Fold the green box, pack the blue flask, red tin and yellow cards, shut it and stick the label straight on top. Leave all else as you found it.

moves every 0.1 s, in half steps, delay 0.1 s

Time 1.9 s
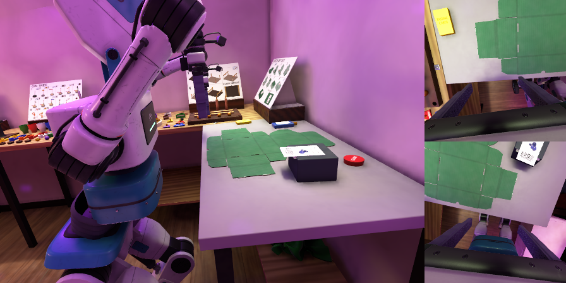C519 R488538425500600500511500401128e487483351 L486559530500600500511500401128e415510544

hold
B500500497
B500500490
B500500481
B500500471
L501500499 B500500462
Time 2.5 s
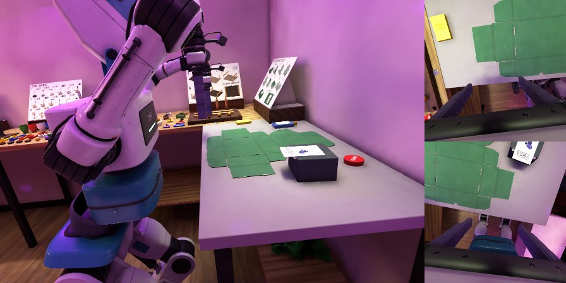C519 R489538422500600500507500400128e485483348 L491559527500600500507500400128e419510544

B500500454
L501500499 B500500446
R500500497 B500500439
L501500499 B500500433
B500500429
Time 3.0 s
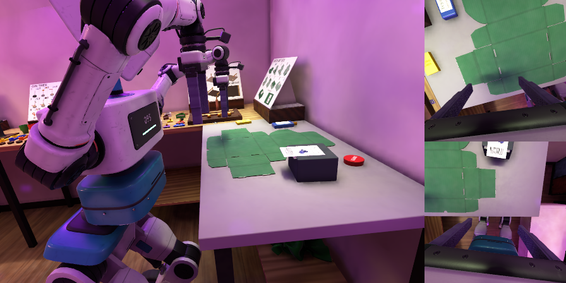C519 R489538406500600500487500401128e472483336 L513559508500600500487500401128e444510541

B500500425
B500500422
B500500420
B500500420
B500500421
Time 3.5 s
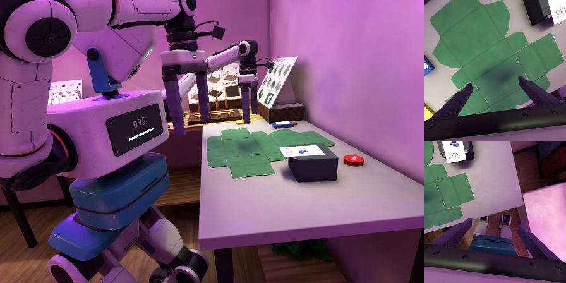C519 R484538382500600500456500410128e443483320 L539559471500600500456500410128e487509522

B500500424
B500500427
B500500431
B500500436
B500500443
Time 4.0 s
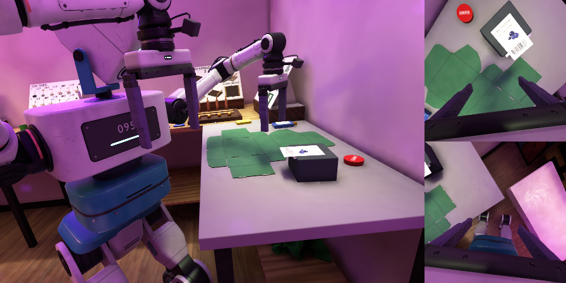C519 R473538364500600500433500426128e417483315 L551559435500600501433500426128e515509498

B500500450
B500500458
R501500501 B500500467
L500500503 B500500476
B500500485
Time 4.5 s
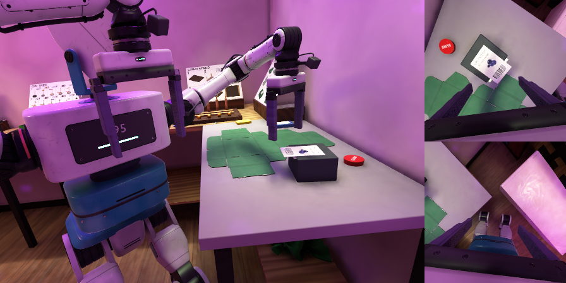C519 R466538356500600500423500436128e404483316 L553559415500600500423500436128e525509483

L500500503 B499500494
B493500500
B481500501
B468500500
B457500499
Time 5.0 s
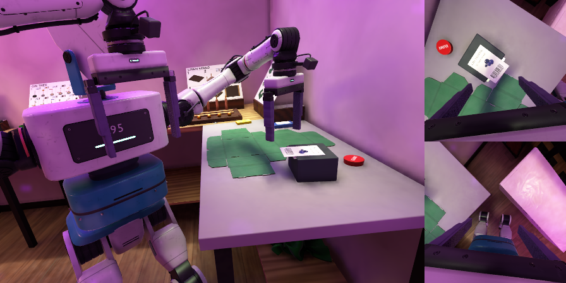C519 R462538359500600500422500437128e400483319 L550559417500600500422500437128e525510484

B448500499
B442500500
B439500500
B438500500
B439500500
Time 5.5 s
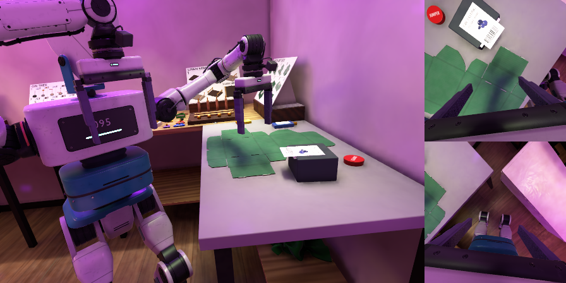C519 R443538383500600500422500437128e382483341 L530559441500600500422500437128e507510506

B443500500
B450500500
B460500500
B471500500
B483500499
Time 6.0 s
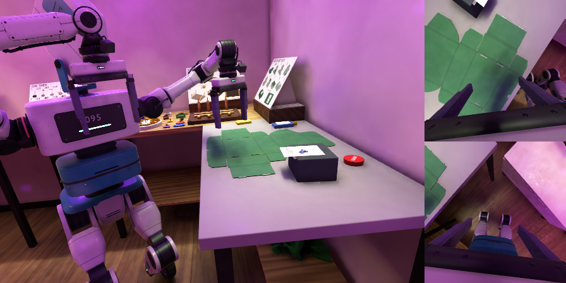C519 R425538404500600500422500437128e363483364 L513559462500600500422500437128e488510529

B494500501
B500500507
B501500516
B500500526
R500500503 B499500536
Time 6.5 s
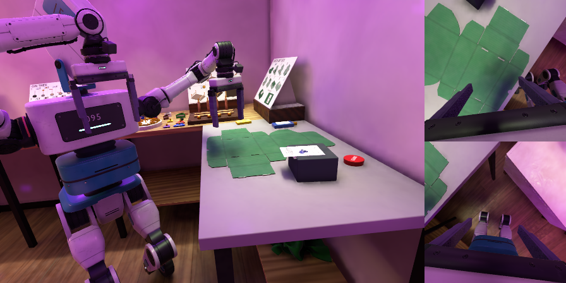C519 R426538408500600500424500435128e363483367 L511559469500600500424500435128e484510535

L500500503 B499500545
R501500501 B500500553
B500500560
B500500566
B500500571
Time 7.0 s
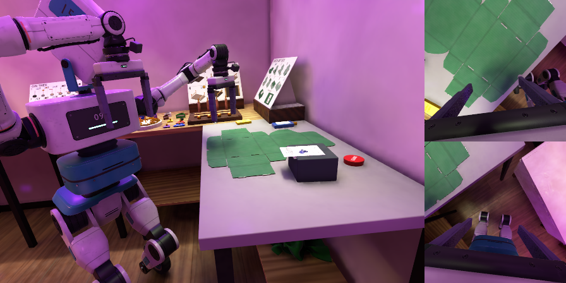C519 R435538420500600500438500421128e380483367 L507559496500600500438500421128e469511554

B500500575
B500500578
L499500501 B500500579
B500500579
B500500578
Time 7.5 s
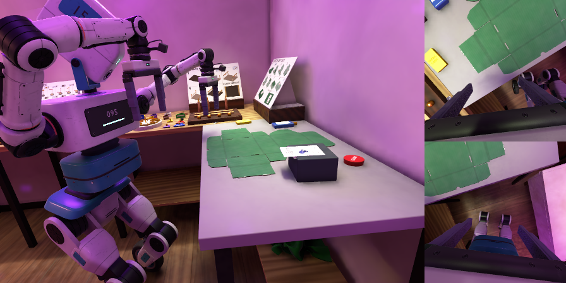C519 R446538442500600500467500406128e412483376 L489559538500600500467500406128e432511582

B500500576
B500500572
B500500566
B500500560
B500500553
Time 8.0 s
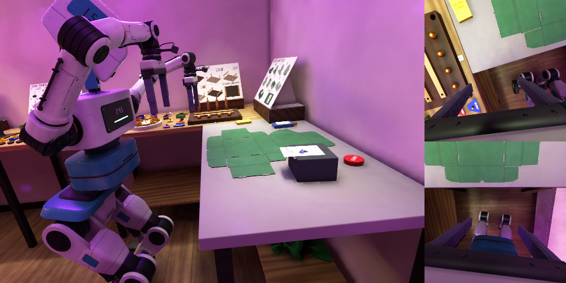C519 R448538461500600500491500400128e430483387 L467559564500600500491500400128e404511592

L501500499 B500500545
B500500536
B500500527
B500500517
L501500499 B500500508
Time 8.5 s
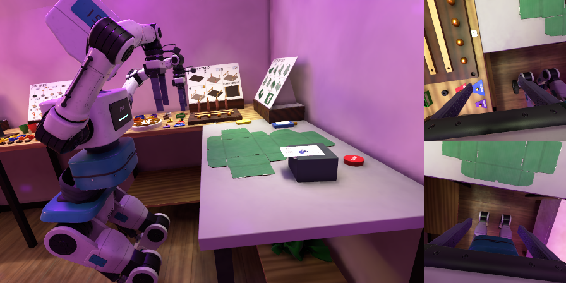C519 R448538472500600500505500400128e442483397 L452559576500600500505500400128e383511596

R500500497
hold
hold
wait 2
L501502501499498499500
L504504501493494496500
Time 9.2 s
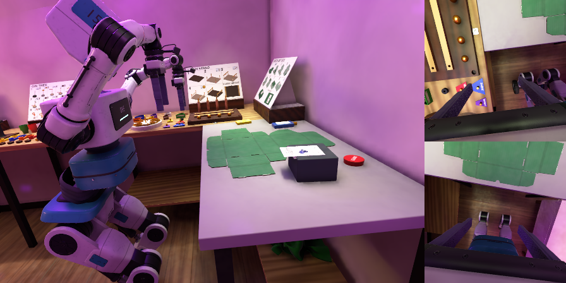C519 R448538472500600500506500400128e442483398 L451559577500600500506500400128e381510596

L510508501487490494500e493520507
L514512502483488493500e491524508
L518516500478484491500e491534510
L525518498474482490500e494546513
L532520497471480488500e497554513
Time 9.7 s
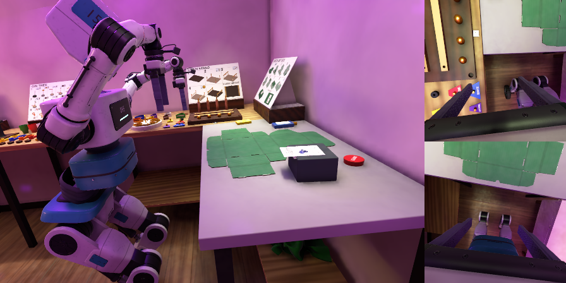C519 R448538472500600500506500400128e442483398 L454561577506599487516486402128e379517598

L542524492464478487500e499566513
L551524484461476487500e506572511
L561526476457476489500
L570524469454478489500
L581522457453480490500e541576499
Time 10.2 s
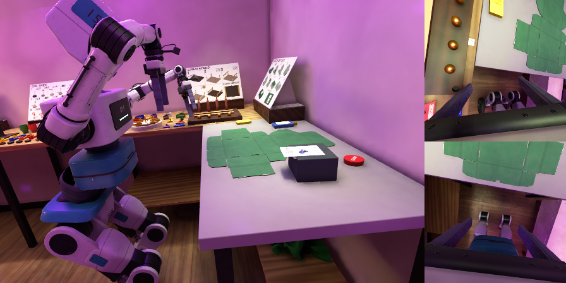C519 R447538472500600500506500400128e442483398 L467568574523587457531451419128e380535601

L593516443453484493500e556578491
L600508429454488494500e570570484
L604506416457490497500e576558477
L605502406463494499500e585544471
L603500396472498502500e593528464
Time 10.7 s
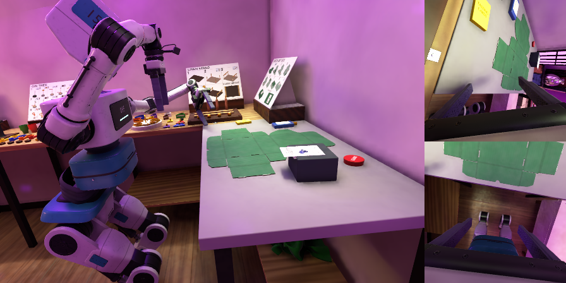C519 R447538472500600500506500400128e442483398 L492572556535560428538421452128e397555597

L598498389480502501500e595516459
L592494381489504501500e595500453
L584492377497506500500e594486447
L575496382508508499500e590470443
L562506397521510494500e580458445
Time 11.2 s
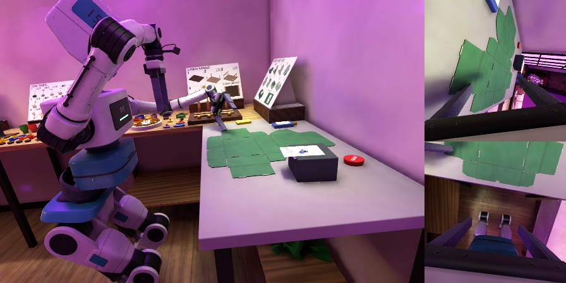C519 R448538472500600500506500400128e442483398 L520571521529549418538415463128e430555581

L550516422536514489500e570448445
L542526449546518487500e562442442
L538526475553518485500e552436444
L537518498557516484500e541436448
L535504515557514484500e531438450
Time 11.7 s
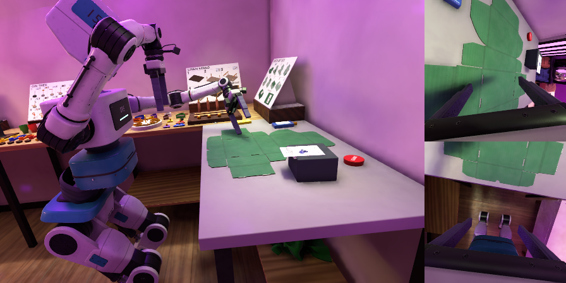C519 R448538472500600500506500400128e442483398 L532575505524572434524430432128e444542568

L534490525553512485500e525436450
L533480532549510487500e518440452
L529472536546506487500e512444460
L524470540542504489500e506454466
L519468538535504491500e504462471
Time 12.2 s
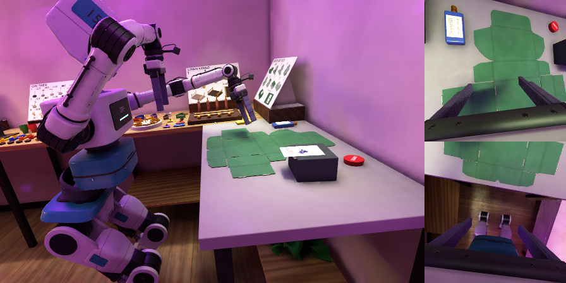C519 R448538472500600500506500400128e442483398 L540572512529591472508469405128e451526554

L513470530527504494500e503472476
L510476522520502496500e500478482
L505486515511500496500
L502494507505500497500
hold
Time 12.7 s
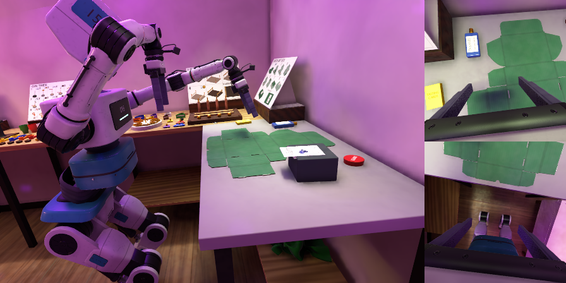C519 R448538472500600500506500400128e442483398 L544565520534594493504491400128e452519549

hold
R542514486501500496460 L510528501499500501460
R582528474501500493460 L520556504499500501460
R599536467504502493460 L520572504500500500460
R596534467502502491500e516528469 L512566505
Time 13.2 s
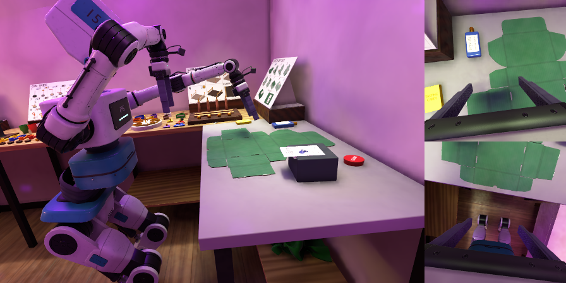C519 R456541469503600500506500400128e445486395 L546571521534594493504491400128e453522548

R594534469502500489500e513524474 L506538502500500500500
R596534470502500489460e516526476 L503512500500500500460
R597534468504502490460e517528478 L499500499500500500460
R596534467502502491472e516528482 L499500501500500500476
R596534467502500491500
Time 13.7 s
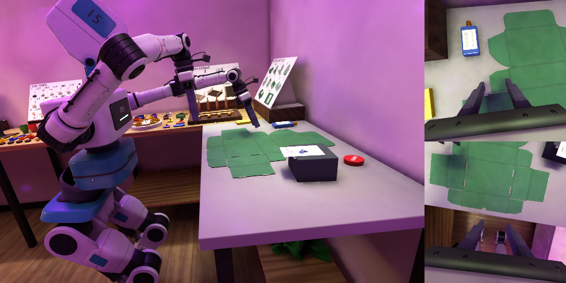C519 R485551459511599504505503400044e451496387 L548580521534594493504492400044e453526548

R594536469502500489500
R596536470502502489500
R594536469504502490500
R594536469504500490500
R594536469502500489500
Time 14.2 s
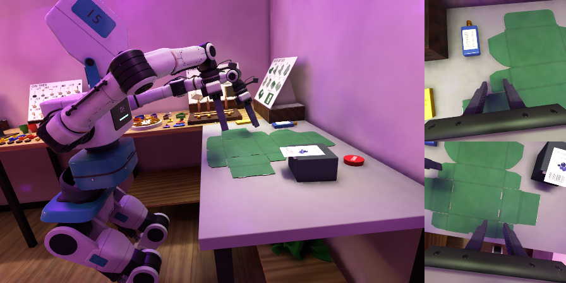C519 R509560451518598506504505400044e455503385 L548580521534594493504491400044e453526548

R595538471501502490500
R595538471504502490500e517528517
R595540471504502490500
R593540470502500489500
R590546473502500489500
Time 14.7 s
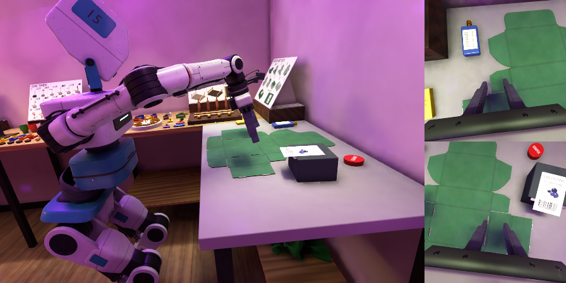C519 R535571442526596508504507400044e460512389 L548580521534594493504492400044e453526548

R581548475504502490500
R549530487
R517508499
R502498504
R499498501500500497500
